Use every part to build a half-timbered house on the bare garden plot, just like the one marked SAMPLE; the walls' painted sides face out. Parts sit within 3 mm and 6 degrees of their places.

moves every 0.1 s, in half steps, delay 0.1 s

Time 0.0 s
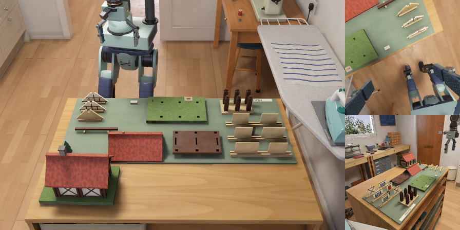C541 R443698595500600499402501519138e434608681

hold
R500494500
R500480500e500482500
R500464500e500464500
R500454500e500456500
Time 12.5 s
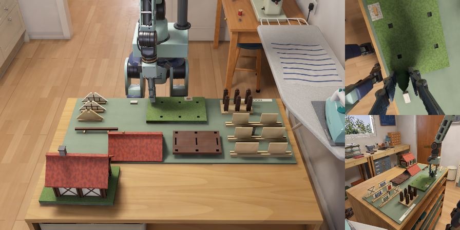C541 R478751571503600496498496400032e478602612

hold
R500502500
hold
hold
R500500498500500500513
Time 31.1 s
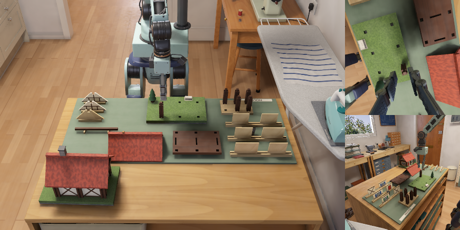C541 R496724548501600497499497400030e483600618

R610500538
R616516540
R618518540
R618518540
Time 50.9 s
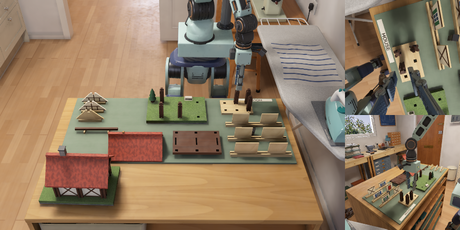C541 R572733571502600498498498400031e542598623

R500502500
R500514500
R500528498
R500540498
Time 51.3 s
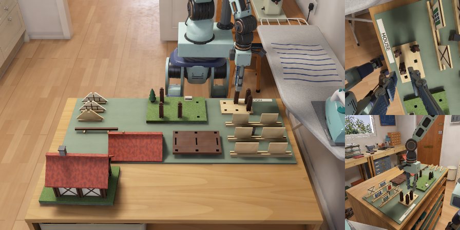C541 R572736571502600498499498400031e542599621

R500546500
R500538500
R500524500
R500512502
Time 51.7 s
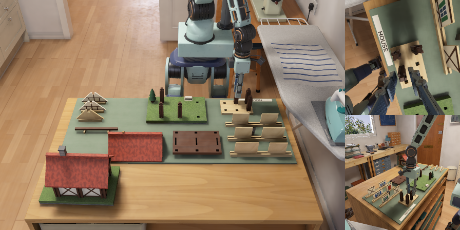C541 R573744571502600499498499400031e544602614

hold
hold
hold
R500500500500500500480
hold
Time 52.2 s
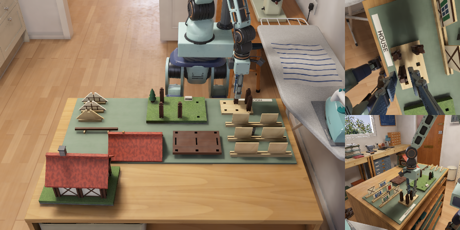C541 R573745571502600498498498400031e545602614

hold
hold
hold
hold
R500498500500500500492
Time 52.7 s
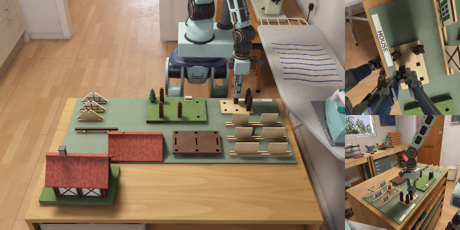C541 R573745571502600498498498400017e545602614

hold
R500500500
hold
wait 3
R500486498
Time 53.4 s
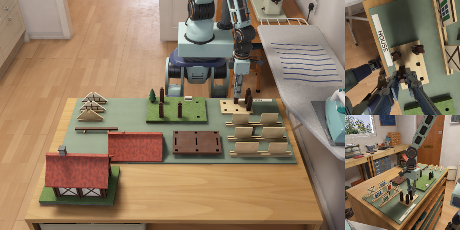C541 R573745571502600498498498400017e545602614

R498472498
R484462500
R466460502
R434468502
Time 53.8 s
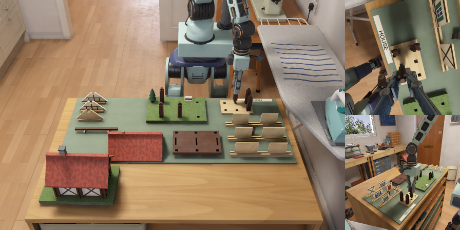C541 R569737571502600498498498400017e541599621

R406480500
R390490500
R384494500
R386496500
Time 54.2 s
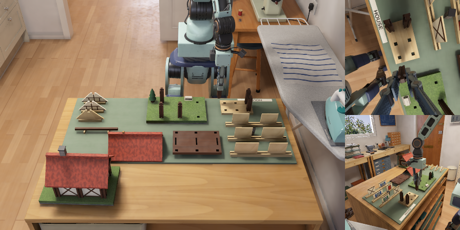C541 R546734570503600498498498400017e534597627

R384496500
R384496500
R386498500
R400506500
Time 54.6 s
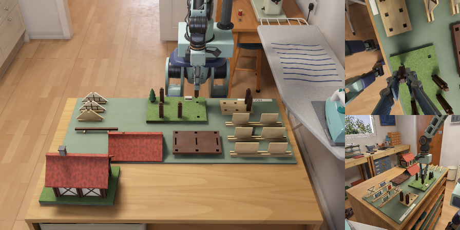C541 R521734570503600498498498400017e528597628

R416516502
R450522500
R478524500
R494514498
